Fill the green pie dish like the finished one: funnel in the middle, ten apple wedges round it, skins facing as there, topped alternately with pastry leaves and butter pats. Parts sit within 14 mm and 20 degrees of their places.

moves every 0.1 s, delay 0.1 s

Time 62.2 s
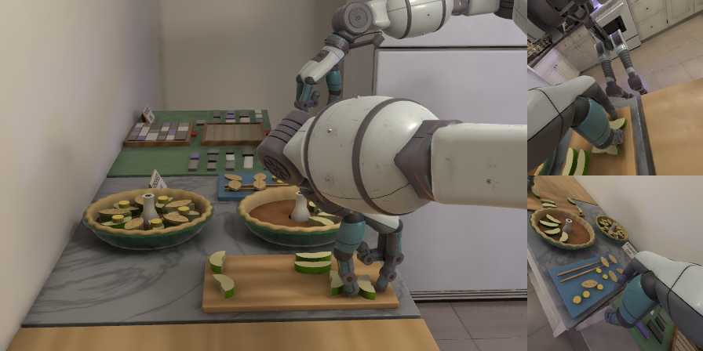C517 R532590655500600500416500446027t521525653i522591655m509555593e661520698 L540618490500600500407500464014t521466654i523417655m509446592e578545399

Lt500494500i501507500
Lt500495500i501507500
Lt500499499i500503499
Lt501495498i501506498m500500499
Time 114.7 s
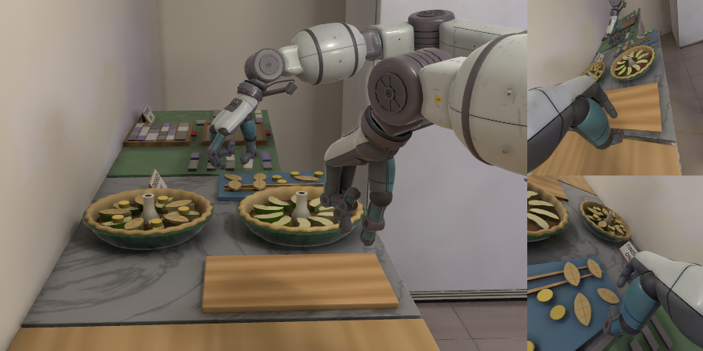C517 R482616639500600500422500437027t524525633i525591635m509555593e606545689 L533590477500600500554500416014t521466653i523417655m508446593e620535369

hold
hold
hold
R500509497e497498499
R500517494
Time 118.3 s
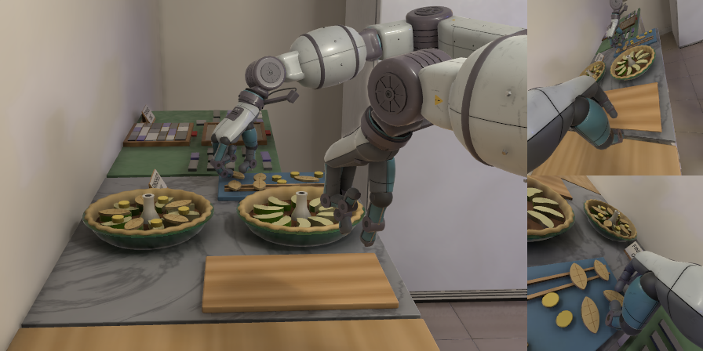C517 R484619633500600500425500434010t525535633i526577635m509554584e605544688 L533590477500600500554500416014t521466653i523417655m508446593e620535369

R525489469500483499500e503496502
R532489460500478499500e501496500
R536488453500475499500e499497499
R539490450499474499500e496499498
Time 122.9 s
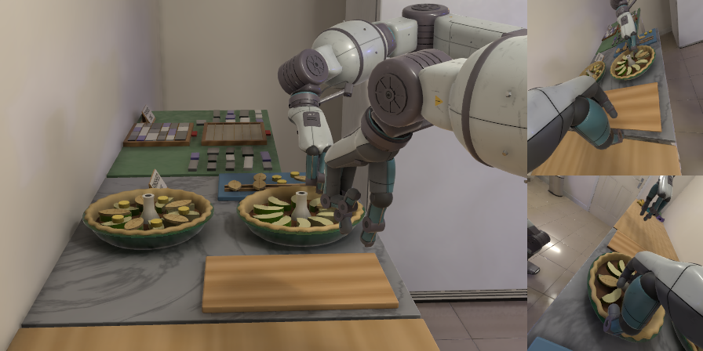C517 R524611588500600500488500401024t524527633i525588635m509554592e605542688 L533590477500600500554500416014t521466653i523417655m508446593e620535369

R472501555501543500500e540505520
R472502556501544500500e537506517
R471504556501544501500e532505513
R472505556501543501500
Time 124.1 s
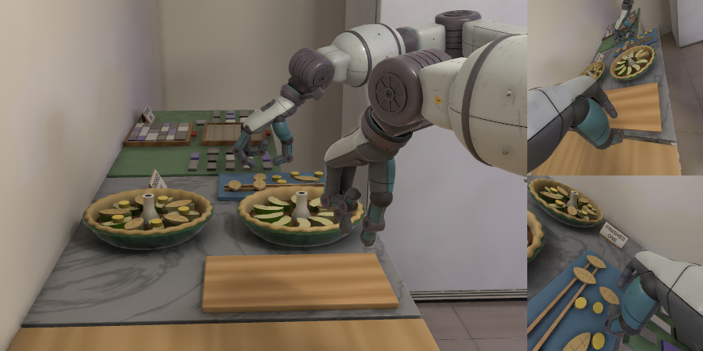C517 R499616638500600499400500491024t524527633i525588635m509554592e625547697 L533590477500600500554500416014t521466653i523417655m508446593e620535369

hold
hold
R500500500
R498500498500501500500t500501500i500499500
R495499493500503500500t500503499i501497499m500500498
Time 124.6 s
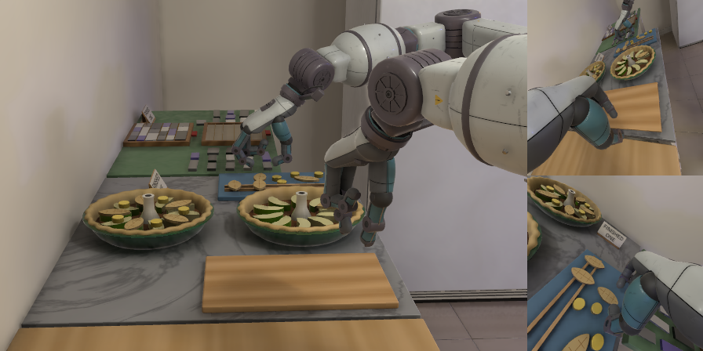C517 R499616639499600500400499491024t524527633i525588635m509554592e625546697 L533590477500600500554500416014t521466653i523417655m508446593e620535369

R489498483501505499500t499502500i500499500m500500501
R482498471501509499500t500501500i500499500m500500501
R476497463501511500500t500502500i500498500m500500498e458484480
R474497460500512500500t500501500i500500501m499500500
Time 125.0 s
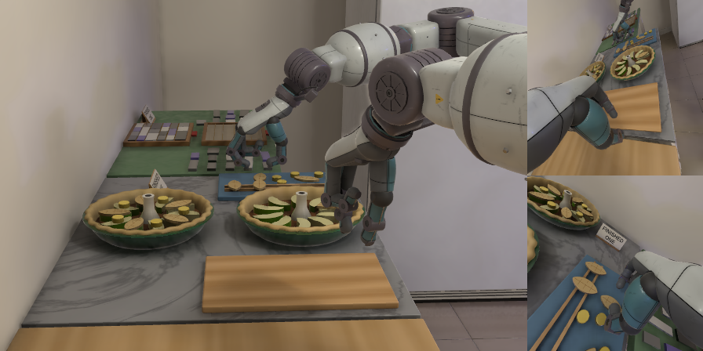C517 R495615633500600500400500499021t524529633i525587635m509554593e617544694 L533590477500600500554500416014t521466653i523417655m508446593e620534369

R478497466501511500500i500501500m500500501
R485497476501508500500t500499500m500500502
R492499488
R497499496500502501500
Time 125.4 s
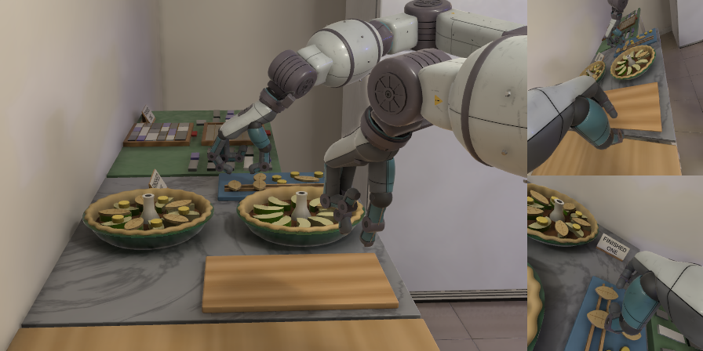C517 R486614619501600501401501514020t524530633i525587635m509554593e601539685 L533590477500600500554500416014t521466653i523417655m508446593e620535369

hold
hold
R500500500
R500501500
R499505499
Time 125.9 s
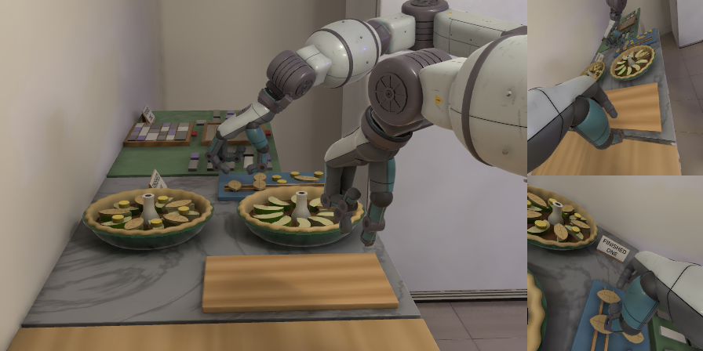C517 R486614618500600501401500515021t524530633i525587635m509554593e600539685 L533590477500600500554500416014t521466653i523417655m508446593e620535369

R497509498
R495512497
R494513496499500500500
R496512496
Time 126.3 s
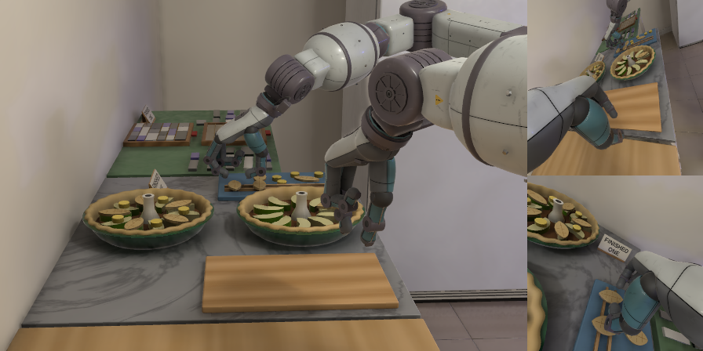C517 R484617618500600501401500515021t524530633i525587635m509554593e599540684 L533590477500600500554500416014t521466653i523417655m508446593e620535369

R498509498e496500497
R500505500
hold
hold
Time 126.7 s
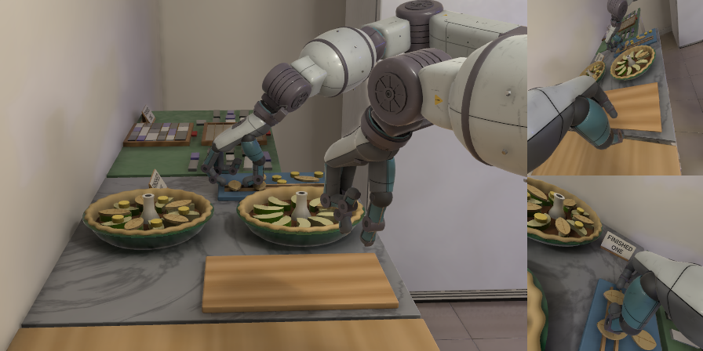C517 R483621617500600500401500515021t524530633i525587635m509554593e597540683 L533590477500600500554500416014t521466653i523417655m508446593e620535369

hold
Rt500502500i500498500
R500499500t500505500i501495500
hold
Ri501495500
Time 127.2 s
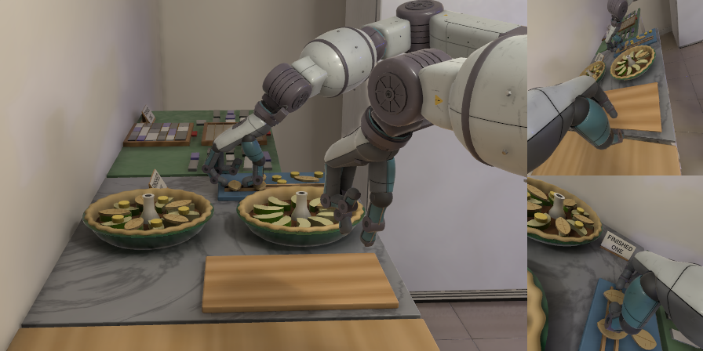C517 R483621617500600500401500515015t524534633i526583635m509554593e597540683 L533590477500600500554500416014t521466653i523417655m508446593e620535369

Ri500495500
Rt500501500i500495500
Ri500499500
Rt500500499i500499499m500500499
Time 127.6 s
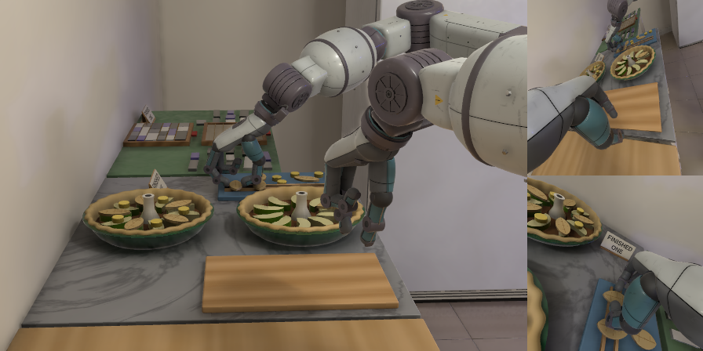C517 R483621617500600500401500515012t524534633i526579635m509554593e597540683 L533590477500600500554500416014t521466653i523417655m508446593e620535369

Rt500501499i500499499m500499496
Rt500502499i500497499
R500497500m500500496
R501493499m500500496
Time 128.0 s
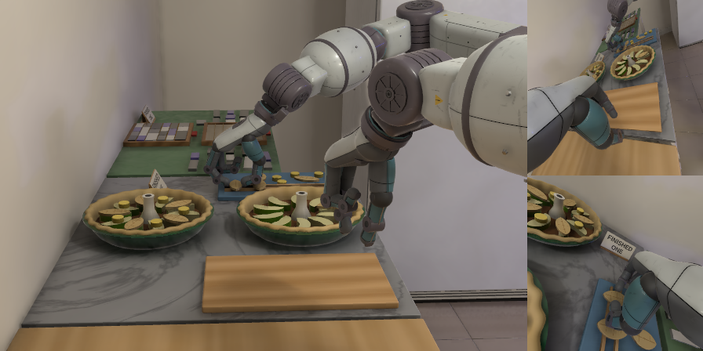C517 R483621617500600500401500515011t524535633i526578635m509554589e597540683 L533590477500600500554500416014t521466653i523417655m508446593e620535369

R504489496500499500500t500503499m500500496
R508487491m500500497
R516486483500497500500i500497499m500501497
R525486475500496500500e505494502
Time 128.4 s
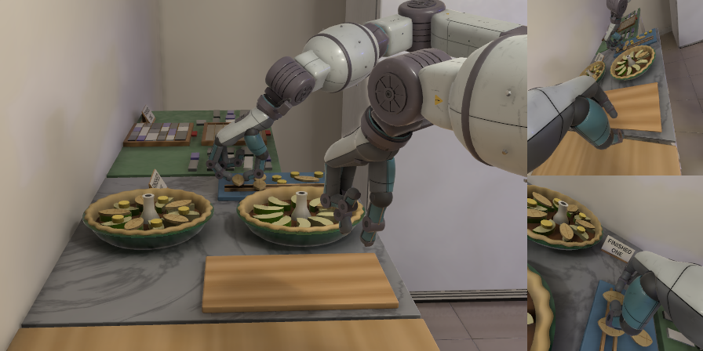C517 R487616613500600499401500513010t524536633i526578635m509554584e599539684 L533590477500600500554500416014t521466653i523417655m508446593e620535369

R535488466500495499500e505493502
R541488458500494499500e503492501
R544492455500493499500
R543494455500493500500
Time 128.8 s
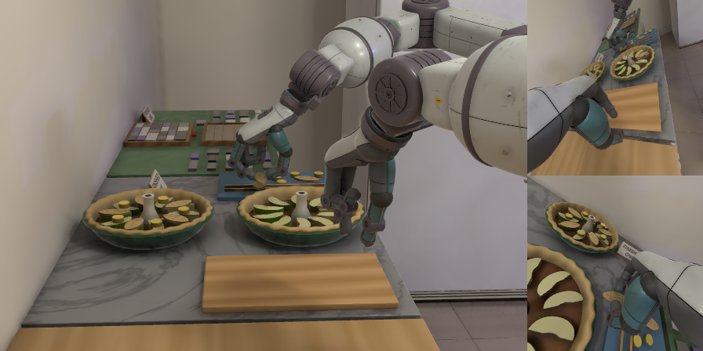C517 R502611597500600500400500505010t524536633i526577635m509555583e600537685 L533590477500600500554500416014t521466653i523417655m508446593e620535369

R538500461500494499500
R531501468500495499500e494495496
R521501478
R513501486499498499500
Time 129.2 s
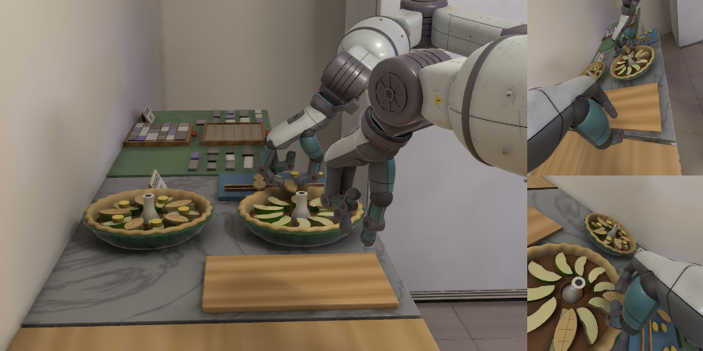C517 R514611585500600500400500499010t524536633i526577635m509555583e599536683 L533590477500600500554500416014t521466653i523417655m508446593e620535369

R506501494
hold
R500500500500500500500
hold
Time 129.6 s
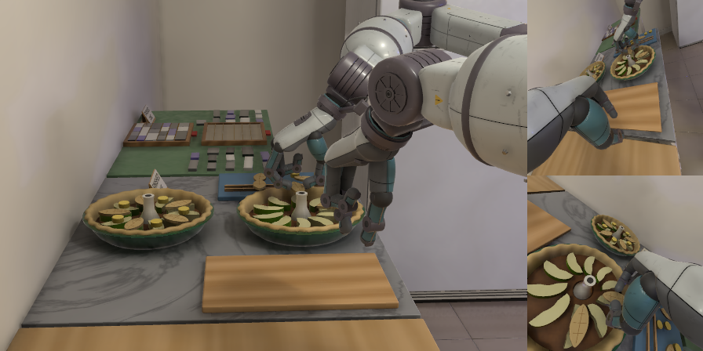C517 R516611582501600500400501498010t524536633i526577635m509555583e598536683 L533590477500600500554500416014t521466653i523417655m508446593e620535369

R500500500
R500501500500501500500
R499503500500504500500
R499505500500508500500
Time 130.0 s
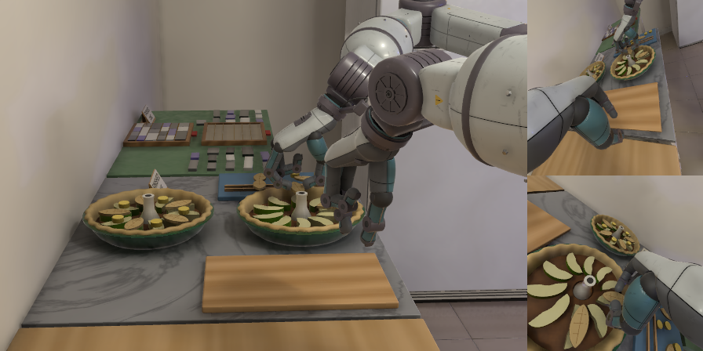C517 R516612582501600500400501500010t524536633i526577635m509555583e597536682 L533590477500600500554500416014t521466653i523417655m508446593e620535369

R499507500501512501500
R499508499501513501500
R499508499501510501500
R499507500500506500500
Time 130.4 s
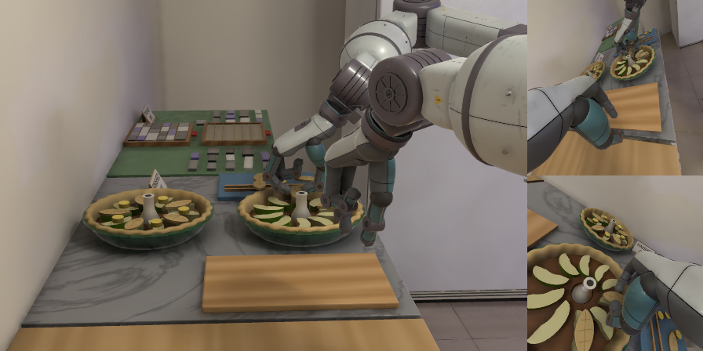C517 R516615582500600500401500515010t524536633i526577635m509555583e593537680 L533590477500600500554500416014t521466653i523417655m508446593e620535369

R500506500500503500500
R500505500
hold
hold
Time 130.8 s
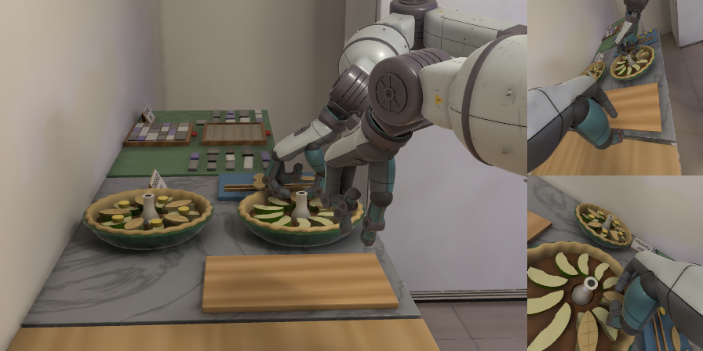C517 R515617582500600500402500518010t524536633i526577635m509555583e592537679 L533590477500600500554500416014t521466653i523417655m508446593e620535369

hold
hold
R500499500t500501500i500499500
Rt500499500i500501500
hold
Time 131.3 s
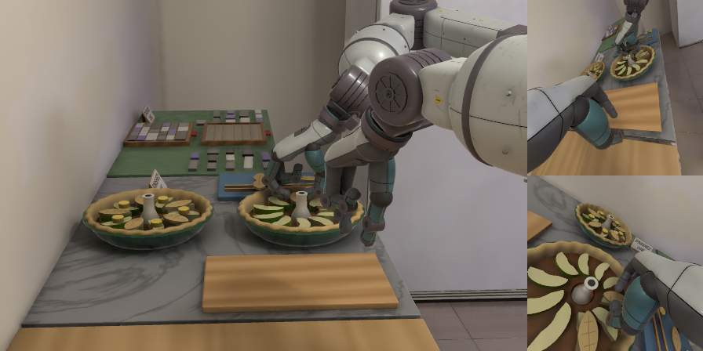C517 R515616582500600500402500518010t524536633i526577635m509555583e592537679 L533590477500600500554500416014t521466653i523417655m508446593e620535369

Rt500498500i500502500
Rt500497500i499505500m500500503
Rt500493501i499508500m500499506
Rt500493501i499509500m500500507
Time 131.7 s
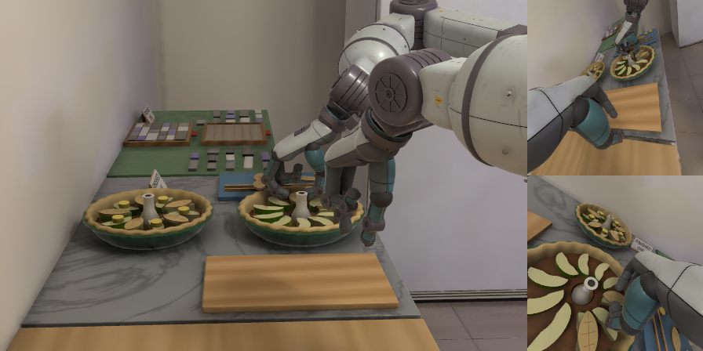C517 R515616582500600500402500518015t524533633i526581635m509555585e592537679 L533590477500600500554500416014t521466653i523417655m508446593e620535369

Rt500496500m500500506
R500499500e500495499
R500496501m500500502
R499492504
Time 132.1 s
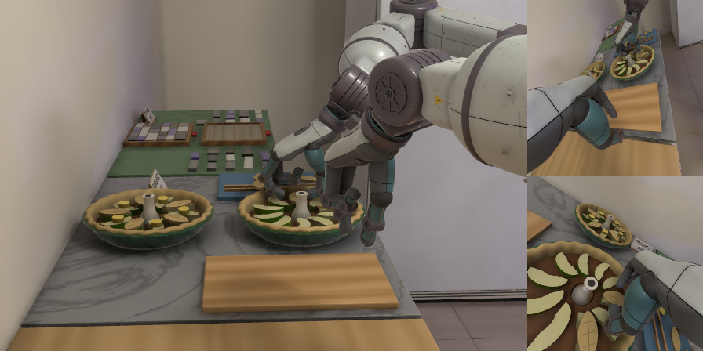C517 R515616582500600500402500518024t524527633i525589635m509554592e592537679 L533590477500600500554500416014t521466653i523417655m508446593e620535369

R495489512500499500500
R490489521500497500500
R485492533500496500500
R480495543500495500500e529506519
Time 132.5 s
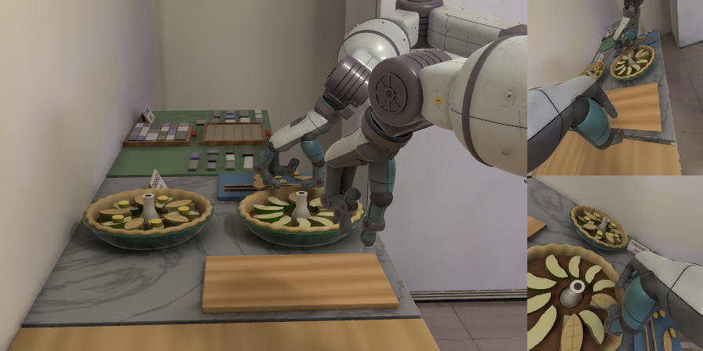C517 R512612590500600500401500515024t524527633i525589635m509554592e598537683 L533590477500600500554500416014t521466653i523417655m508446593e620535369

R476499551500494500500e531506519
R475501554500494500500e530509518
R478504549500494500500e525509514
R482505540500495500500
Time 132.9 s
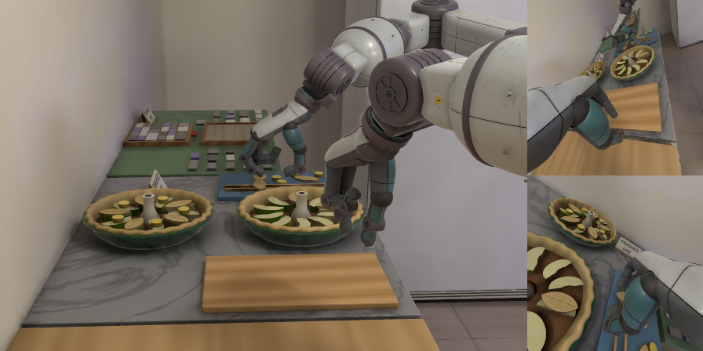C517 R503612611500600500400500506024t524527633i525589635m509554592e609540690 L533590477500600500554501416014t521466653i523417655m508446593e620535369

R488506527
R492504517500499501500
R496502508
hold
